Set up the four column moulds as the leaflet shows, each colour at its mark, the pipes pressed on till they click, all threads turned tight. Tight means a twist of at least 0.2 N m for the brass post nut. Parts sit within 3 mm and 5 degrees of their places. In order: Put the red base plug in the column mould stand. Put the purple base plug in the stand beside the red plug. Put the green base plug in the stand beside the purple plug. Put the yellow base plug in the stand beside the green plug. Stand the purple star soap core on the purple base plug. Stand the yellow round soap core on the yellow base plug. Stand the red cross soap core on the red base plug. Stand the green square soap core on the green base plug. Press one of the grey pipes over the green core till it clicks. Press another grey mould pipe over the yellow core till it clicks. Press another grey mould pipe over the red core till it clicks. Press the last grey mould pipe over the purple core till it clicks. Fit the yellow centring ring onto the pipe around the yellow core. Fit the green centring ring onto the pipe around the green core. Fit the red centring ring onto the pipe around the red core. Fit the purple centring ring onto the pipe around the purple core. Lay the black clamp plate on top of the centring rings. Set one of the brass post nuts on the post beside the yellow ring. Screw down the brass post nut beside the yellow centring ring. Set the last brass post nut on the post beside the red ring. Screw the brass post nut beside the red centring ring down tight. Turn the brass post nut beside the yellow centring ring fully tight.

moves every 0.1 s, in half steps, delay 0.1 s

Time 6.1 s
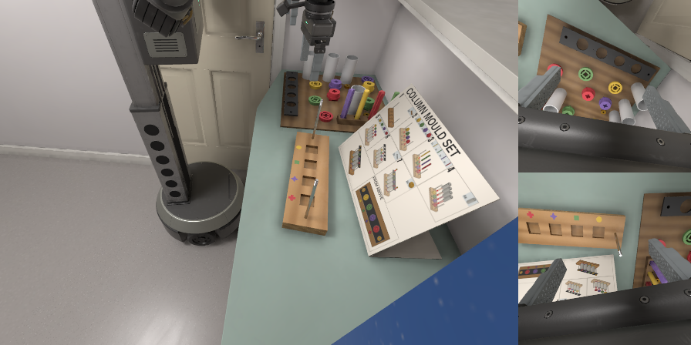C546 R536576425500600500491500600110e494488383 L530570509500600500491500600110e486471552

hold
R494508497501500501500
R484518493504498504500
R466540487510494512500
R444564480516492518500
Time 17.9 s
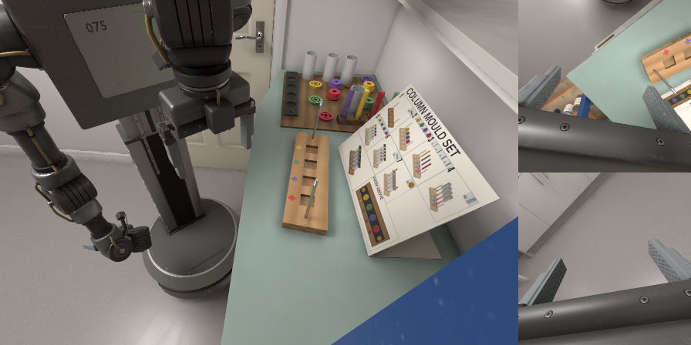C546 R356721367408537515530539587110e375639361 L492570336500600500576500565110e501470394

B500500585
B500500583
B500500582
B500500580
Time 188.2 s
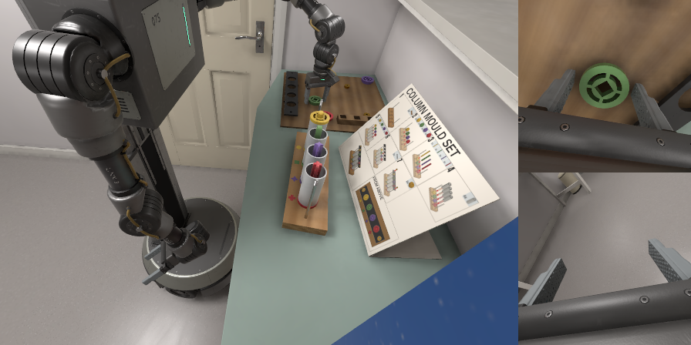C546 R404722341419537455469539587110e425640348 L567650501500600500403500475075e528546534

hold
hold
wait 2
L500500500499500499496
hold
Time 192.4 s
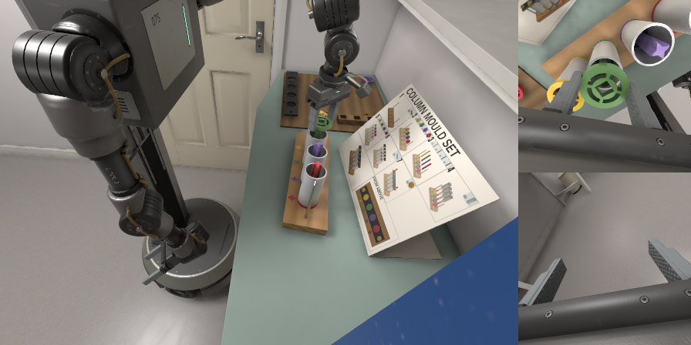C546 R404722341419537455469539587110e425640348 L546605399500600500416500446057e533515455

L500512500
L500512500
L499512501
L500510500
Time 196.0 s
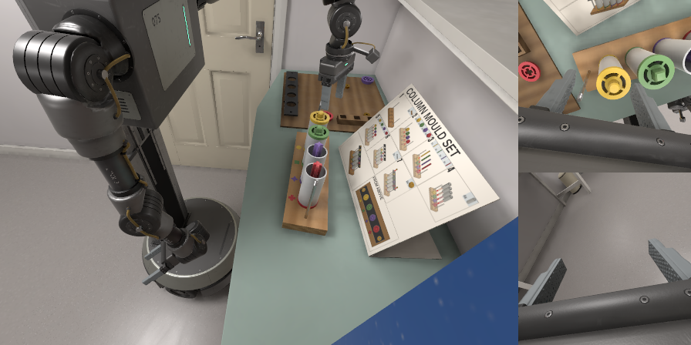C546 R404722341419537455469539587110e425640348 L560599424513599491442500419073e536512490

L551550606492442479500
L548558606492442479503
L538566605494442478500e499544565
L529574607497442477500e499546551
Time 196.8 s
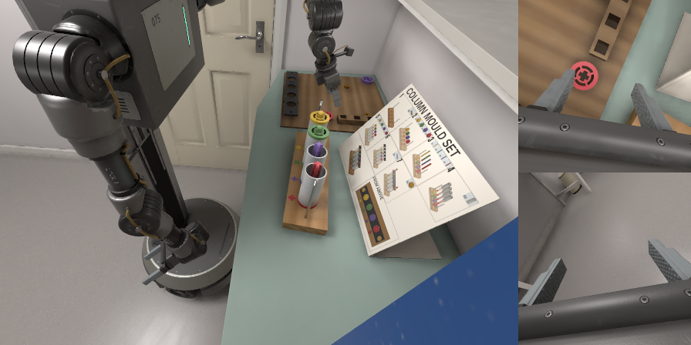C546 R404722341419537455469539587110e425640348 L574627467545589508518500402076e537535512

L502576524503478491500
L500548508501488496500
L499522501501494499500
Le504500490
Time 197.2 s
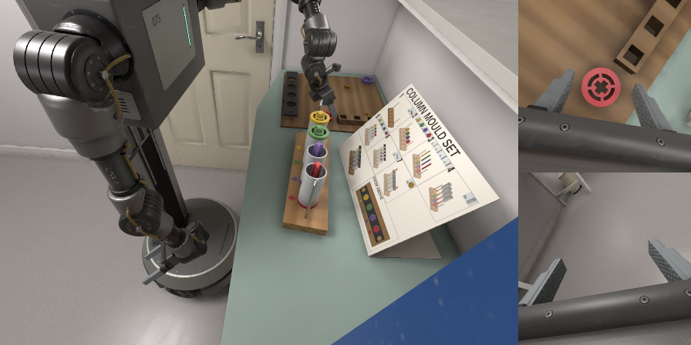C546 R404722341419537455469539587110e425640348 L575641472548587515532500405076e539544510

hold
hold
hold
L500512500500502500500
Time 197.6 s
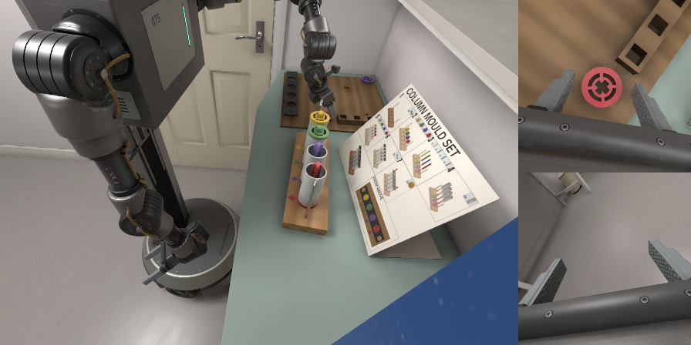C546 R404722341419537455469539587110e425640348 L574641472548586516532500405076e539543509

L501526499
L500534500
L501530499
L500520500
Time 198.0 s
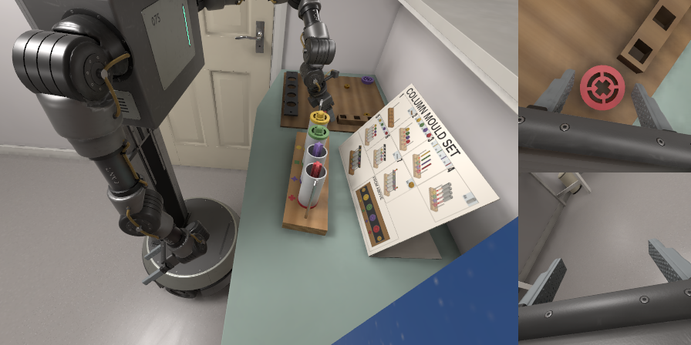C546 R404722341419537455469539587110e425640348 L575647472548586516531500405076e539547508

L499510499
hold
hold
L500500500500500500479
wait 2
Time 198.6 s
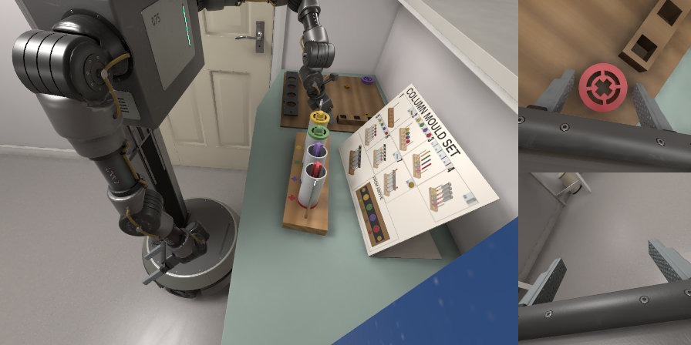C546 R404722341419537455469539587110e425640348 L575648471548586516531500405076e539549508

hold
hold
L500500500500500500494
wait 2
L500486500
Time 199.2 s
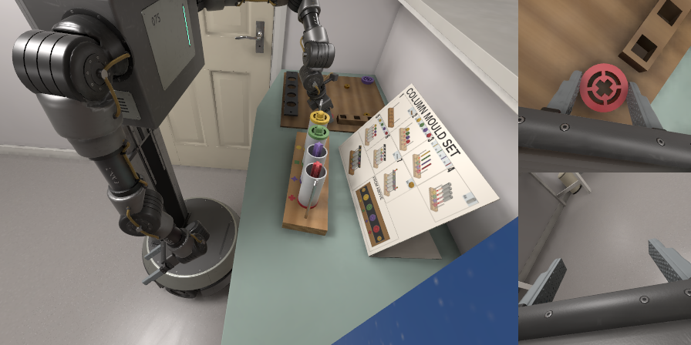C546 R404722341419537455469539587110e425640348 L575648471548586516531500405058e539549508

L501468499500504500500
L501438490500510500500
L497416477500518500500e495438511
L496398452500528500500e496424499
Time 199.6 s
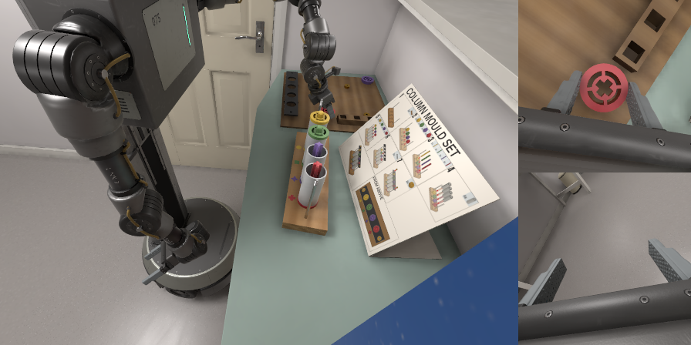C546 R404722341419537455469539587110e425640348 L575637469549586512525500403058e538541510

L494396428500536500500e495422487
L493404405501540501500
L491420393501544501500
L488432381500548500500
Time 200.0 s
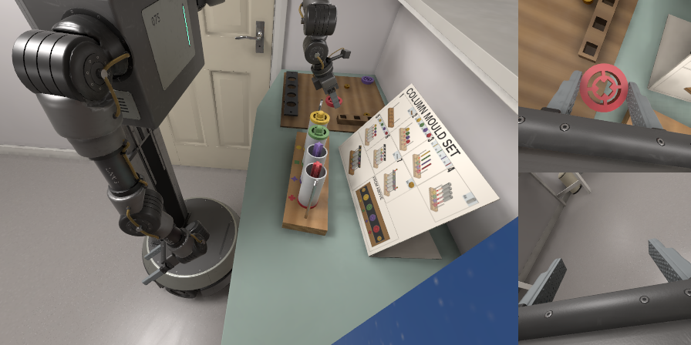C546 R404722341419537455469539587110e425640348 L573618452550587499497500400058e538527505

L487440377499552501500
L484444375499554501500e500466453
L479446373497556500500
L472450372499556499500
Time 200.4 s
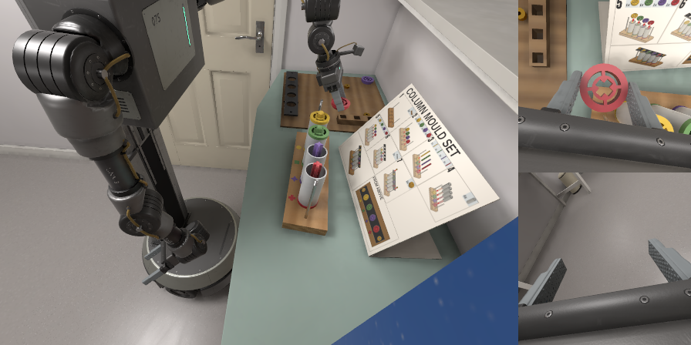C546 R404722341419537455469539587110e425640348 L570606426546587480460500408058e538520495

L465456374500554500500
L457466374500554500500e500486436
L447478376499552501500e500494434
L438488376497552500500e498498429
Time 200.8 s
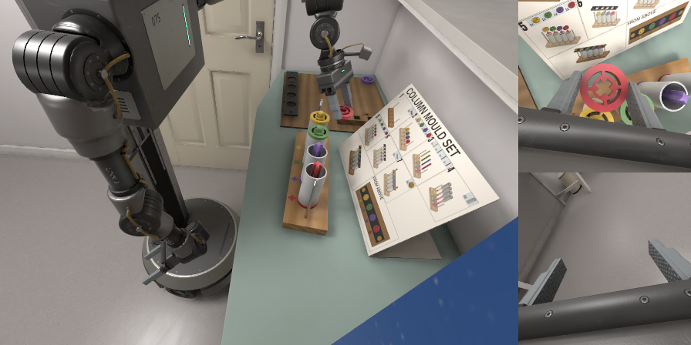C546 R404722341419537455469539587110e425640348 L561599400535587465429500430058e538517482

L436494379497548500500
L434498383500544500500
L433502384500540500500
L437506391500534500500
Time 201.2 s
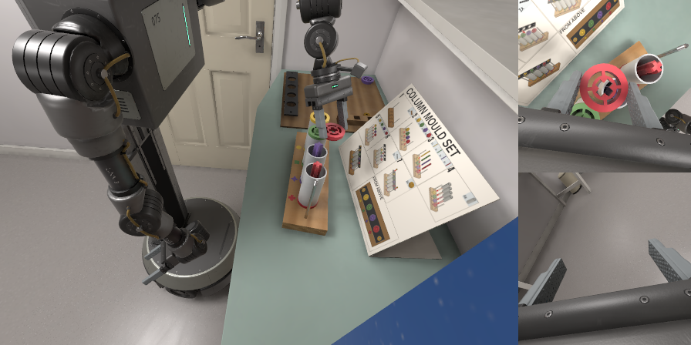C546 R404722341419537455469539587110e425640348 L547598376522587455410500456058e537518465

L446510408499526501500
L464514436497518500500
L481516465499510499500
L493510487
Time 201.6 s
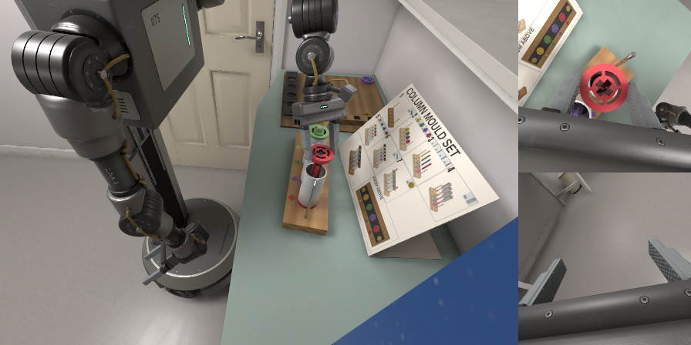C546 R404722341419537455469539587110e425640348 L539601361515587452405500469058e534522453

hold
hold
L500500500
L500504500
L500506497499500501500
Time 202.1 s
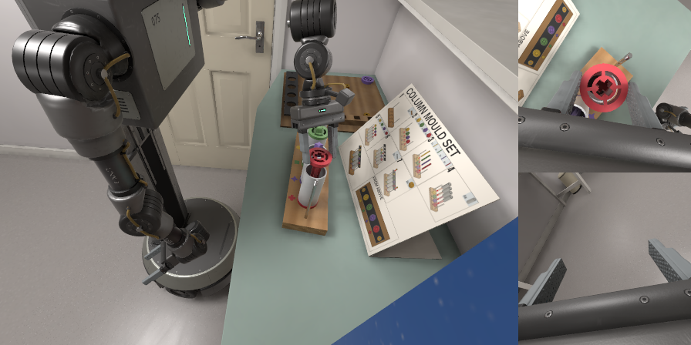C546 R404722341419537455469539587110e425640348 L539602361515586452405500469058e534522453

L500508497
L500510500
L500512500
L500512500
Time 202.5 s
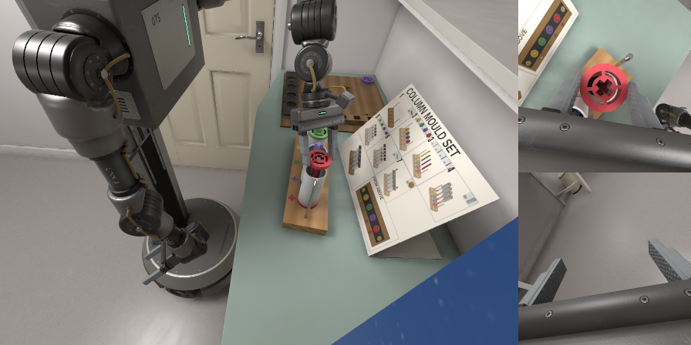C546 R404722341419537455469539587110e425640348 L539603361515586452405499469058e534524452

L500512500
L501512501
L501510501
L499510501
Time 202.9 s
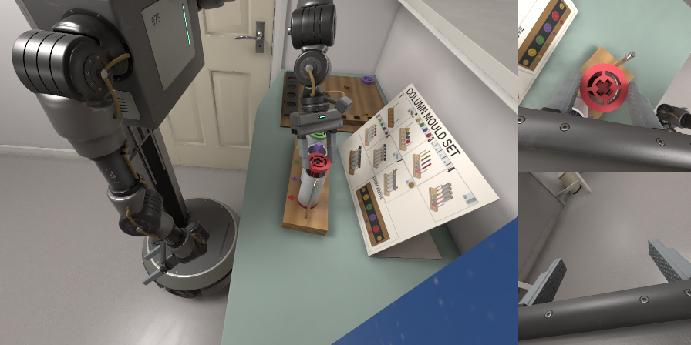C546 R404722341419537455469539587110e425640348 L539606361515586452405499469058e535526452

L499512501
L499512499
L500512500e498500496
L500510500e498500496
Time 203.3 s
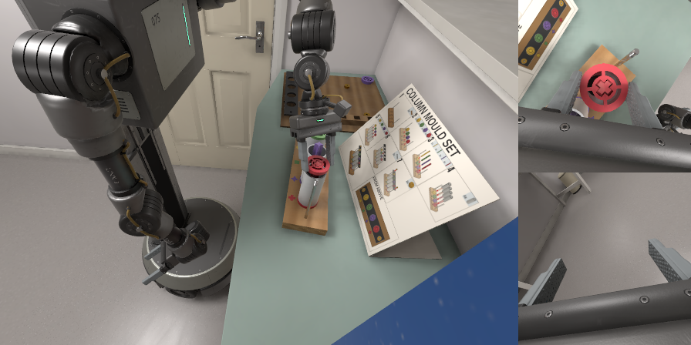C546 R404722341419537455469539587110e425640348 L539608361515586452405499469058e535527452

L500510500
L499512501
L500512500
L500510500
